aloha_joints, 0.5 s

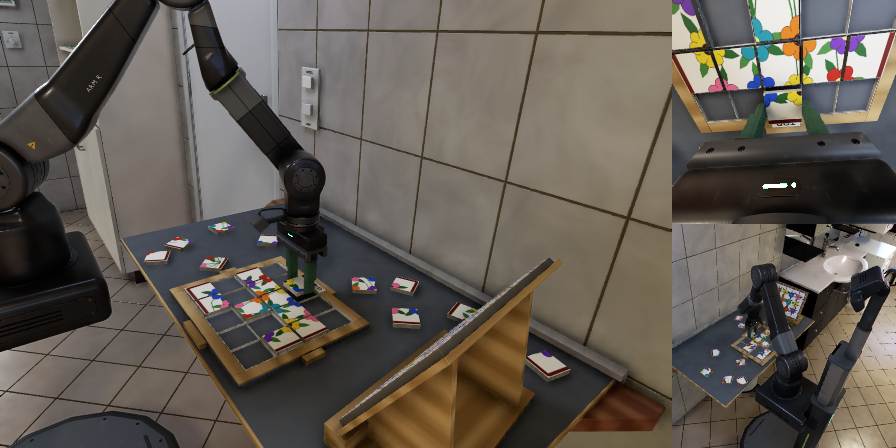R joints 22 52 89 0 39 -22, 498 -245 52, -1 0 -100, -2 100 0, 51. Torso joints 466. Base. Camera 98 -869 500, 56 72 -40, 80 -60 4
[0.379, 0.913, 1.551, -0.005, 0.681, -0.390, 0.46, 0.466, 0.000, 0.000, 0.000]

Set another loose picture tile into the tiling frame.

[0.378, 0.947, 1.547, -0.005, 0.651, -0.390, 0.42, 0.466, 0.000, 0.000, 0.000]
